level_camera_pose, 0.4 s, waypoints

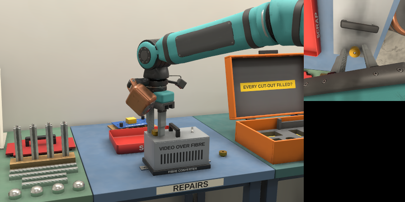R 12 337 1071, 1 100 0, 63 -1 -78, 38. Camera 454, 0 23 97, 100 0 0
R503584518501600500563499422038

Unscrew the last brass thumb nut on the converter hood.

R503584518500600500466500406038
